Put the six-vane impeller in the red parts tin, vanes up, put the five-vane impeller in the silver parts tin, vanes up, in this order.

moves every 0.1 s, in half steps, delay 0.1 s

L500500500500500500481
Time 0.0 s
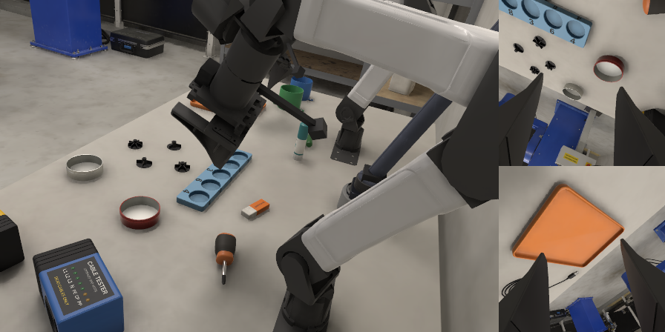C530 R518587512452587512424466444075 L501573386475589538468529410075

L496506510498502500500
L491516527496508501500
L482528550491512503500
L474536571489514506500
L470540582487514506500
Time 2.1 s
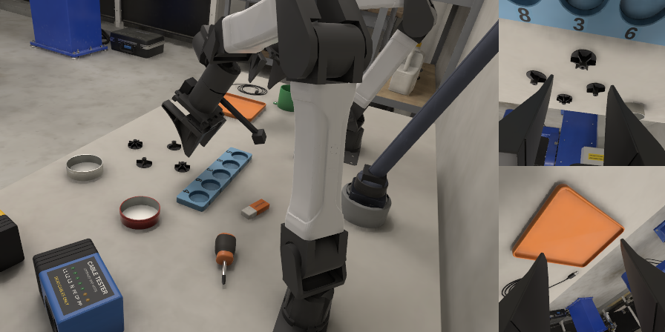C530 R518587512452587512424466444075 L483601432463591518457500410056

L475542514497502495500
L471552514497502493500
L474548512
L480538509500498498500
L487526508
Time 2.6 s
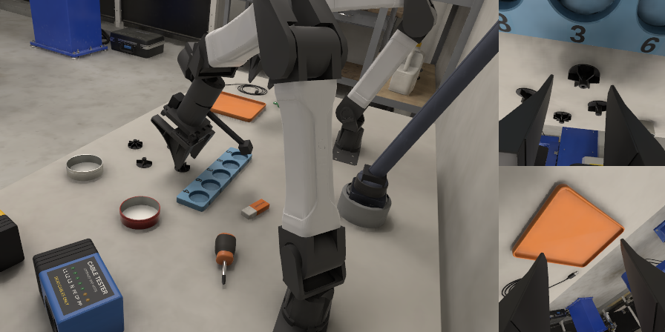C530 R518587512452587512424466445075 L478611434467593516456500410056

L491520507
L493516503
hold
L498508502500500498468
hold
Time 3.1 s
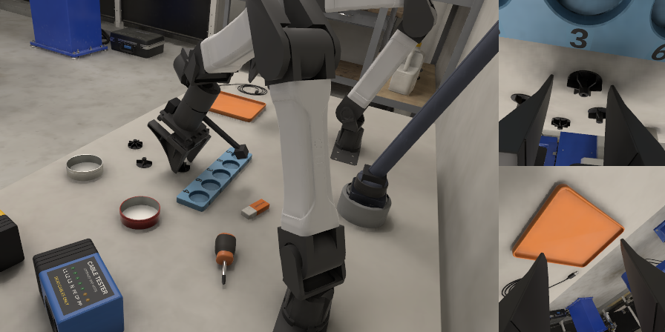C530 R518587512452587512424466445075 L477613435467593516457500410045

L498508500500500500500
hold
hold
hold
L499488496
L497466491498502500500
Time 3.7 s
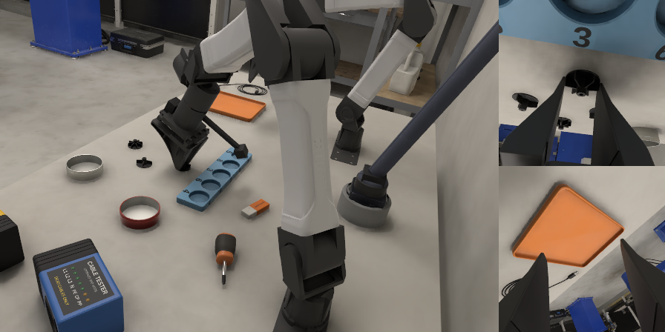C530 R518587512452587512424466444075 L477613435467593516457501410033

L492444472500508500500
L487434453502514500500
L481436430504516501500
L481452410504516501500
L481472393502514500500
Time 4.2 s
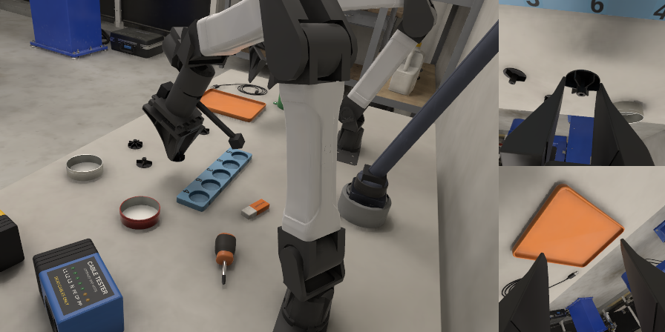C530 R518587512452587512424466444075 L473600421469593520448501415033

L482486392500512502500
L480496391502510502500
L481502397503508505500
L483508410503506505500
L486514427503504505500
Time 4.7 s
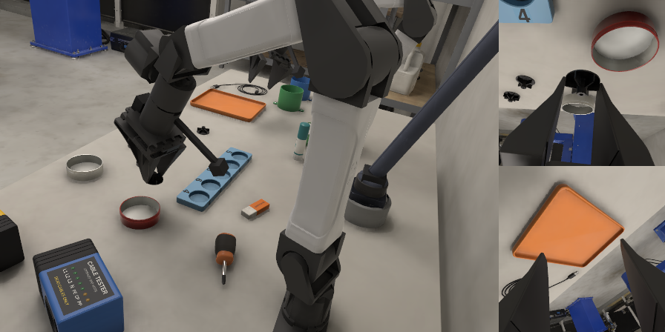C530 R518587512452587512424466445075 L468600395468592523442500419033

L490514450
L493514466502502502500
L495508483
L497502493502502502500
hold
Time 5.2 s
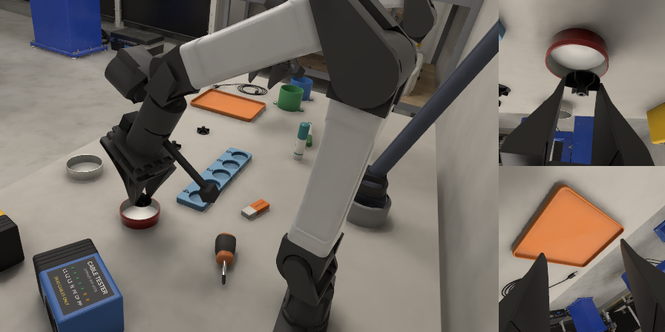C530 R518587512452587512424466445075 L466603388467591524441500419033

hold
L494508511500502498500
L490518521501502494500
L489534518501500492500
L493544515501498492500
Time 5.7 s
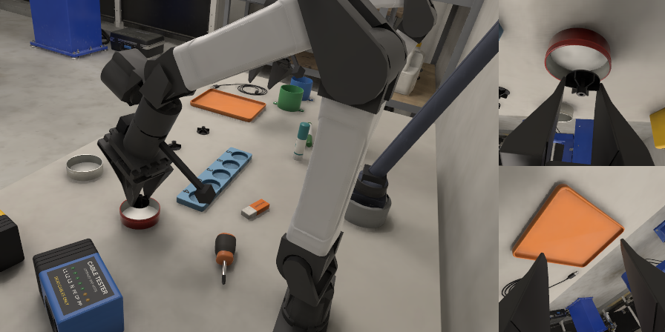C530 R518587512452587512424466444075 L465606390470592524440502420033

L496542512
L499536508500500498500
L501526504
L502518502
L502512502
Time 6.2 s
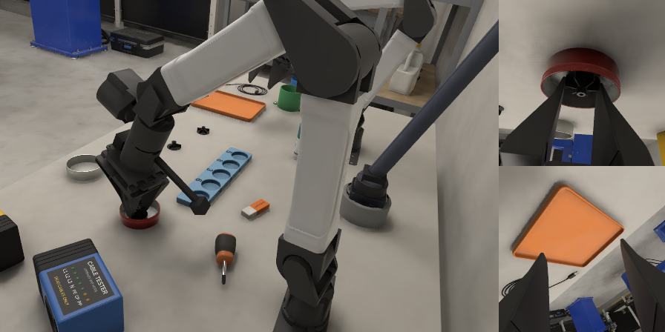C530 R518587512452587512424466444075 L464613391472593524441503419033

hold
hold
hold
L504506501500500498510
L504506501500500498508
hold
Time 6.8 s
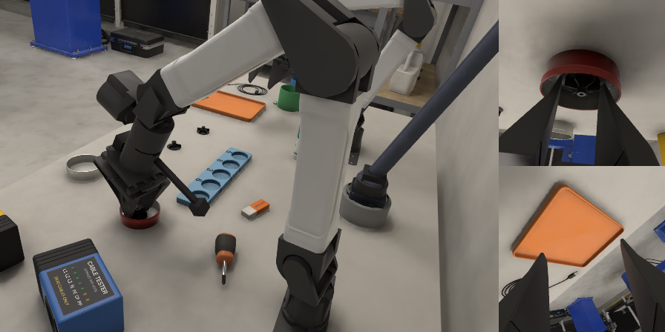C530 R518587512452587512424466444075 L464613391472593524441503419041

hold
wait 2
L507474497
L512444502500502498500
L518434535502510502500
L520442572503514507515
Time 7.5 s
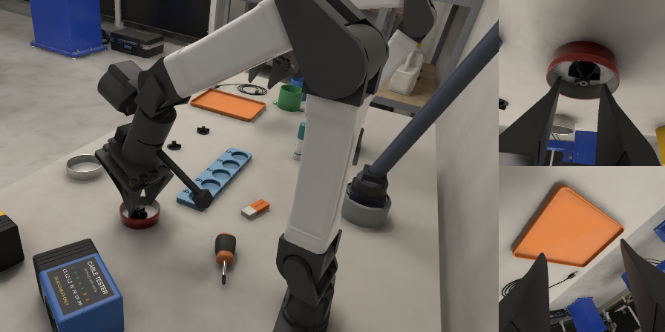C530 R518587512452587512424466445075 L466606393473593525439503421041

L528456598503518507500
L534468603501518506500
L536480603499518506500
L538486604501516506500
L535492607501514504500
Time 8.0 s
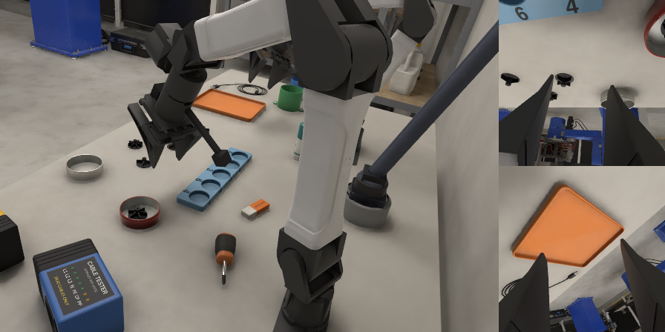C530 R518587512452587512424466445075 L474598418471591531427501431056

L533496607503512505500
L531498605503510505500
L534500603503508507500
L533502605503506507500
L533506607505504505500
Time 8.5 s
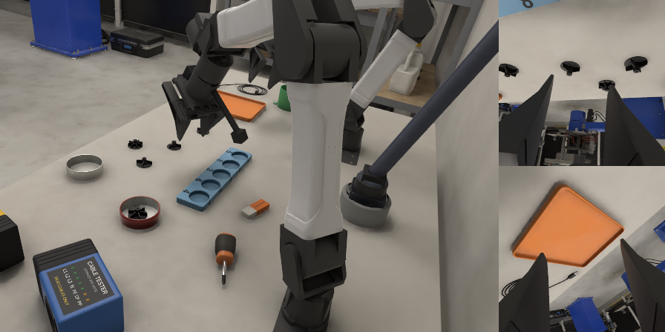C530 R518587512452587512424466444075 L482597445470588537422499438056

L529510608506504503500
L525514604506502503500
L522518597505500505500
L520520584504498503500
L513520567502498502500
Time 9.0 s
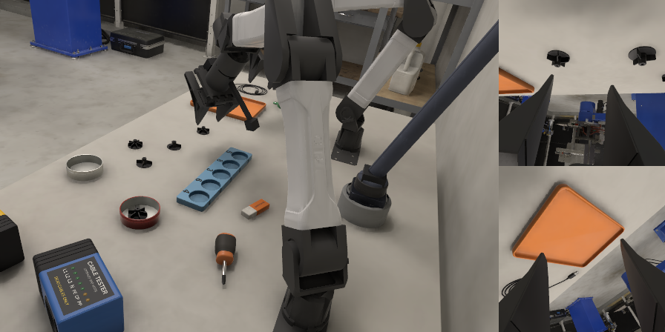C530 R518587512452587512424466445075 L488599470467584542421500439056

L506518548502498502500
L504512523
L503508509
hold
hold
L494516509497500495500
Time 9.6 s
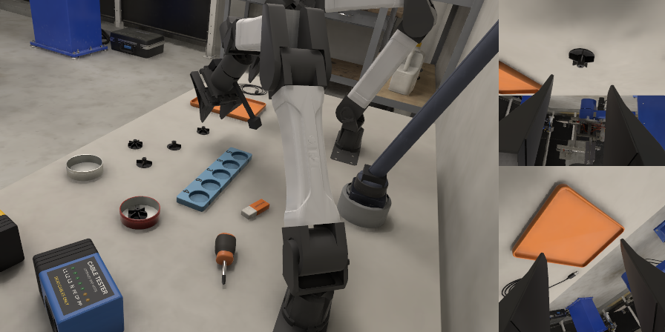C530 R518587512452587512424466444075 L488601476466584543421500438056

L487530516495500493500
L488544522495500493500
L487548518495500493500
L485542516
L486532510
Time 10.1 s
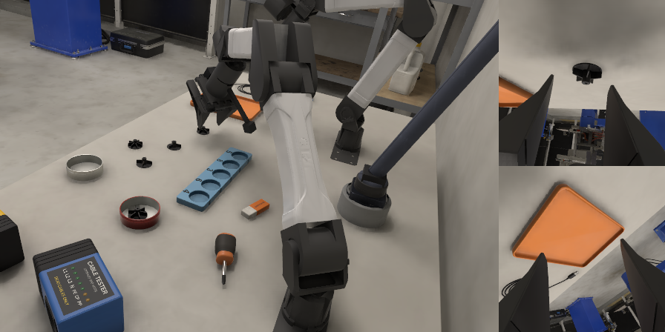C530 R518587512452587512424466444075 L485610481471586541421502438056

L490522509
L495516507500500500468
L497510506
hold
hold
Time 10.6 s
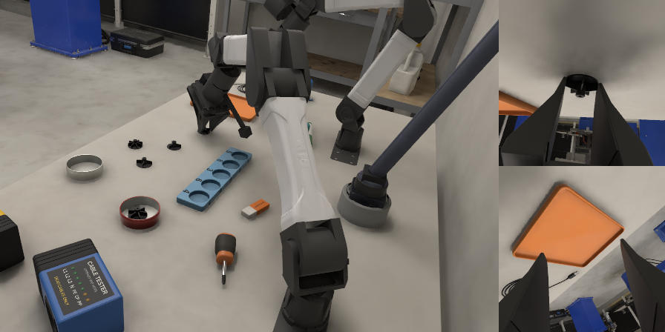C530 R518587512452587512424466444075 L484612482470587540422502438031

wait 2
L499484504500500500490
L496462499
L472448475
L456448450
L435450426500498500500
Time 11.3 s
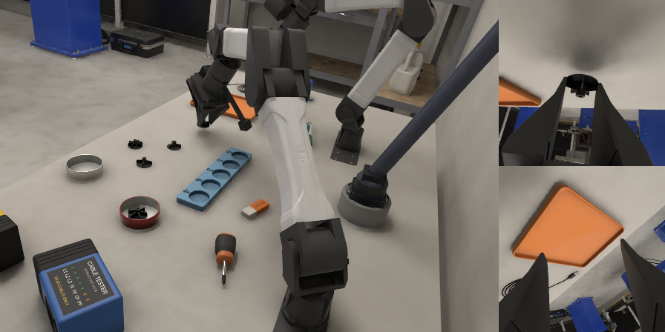C530 R518587512452587512424466445075 L481606479470587540422502438031

L423452414504494501500
L420464408504492503500
L419474412504492503500
L421484412502494502500
L422490410502492502500
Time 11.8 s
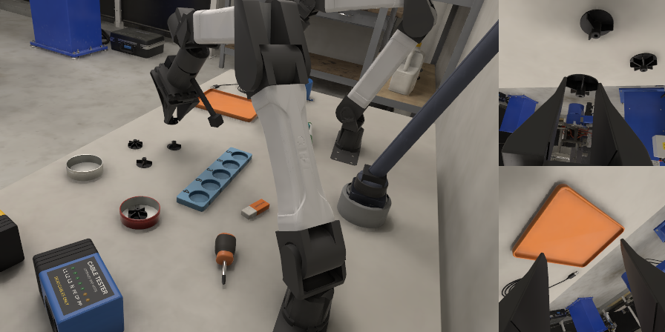C530 R518587512452587512424466444075 L462598457467586539425502433031

L422494408502492502500
L418496407502490502500
L418500409504490503500
L419504412503490505500
L430506421501492504500
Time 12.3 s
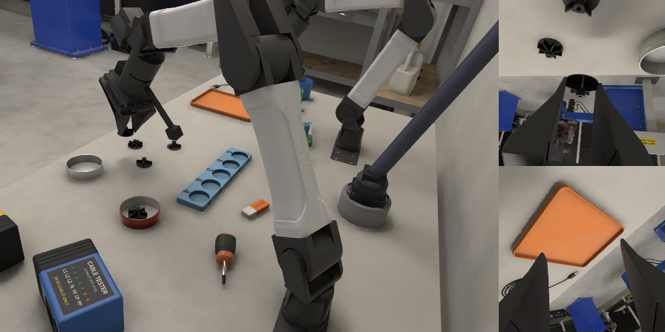C530 R518587512452587512424466444075 L442599435463585537431501427031

L442506436501494504500
L457506452
L473506467504498503500
L483502483
hold
